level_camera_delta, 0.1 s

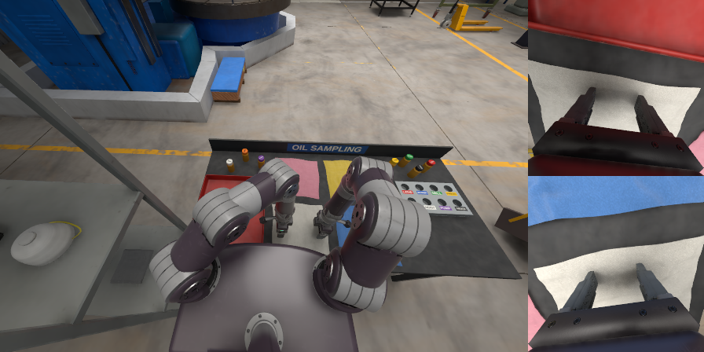R 270 860 280, 0 100 0, -6 0 -100, 70. L 80 861 286, 0 100 0, 6 0 100, 70. Base. Camera 877, 0 82 57, 100 0 0

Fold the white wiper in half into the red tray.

R500502500 L500502500 B500500500
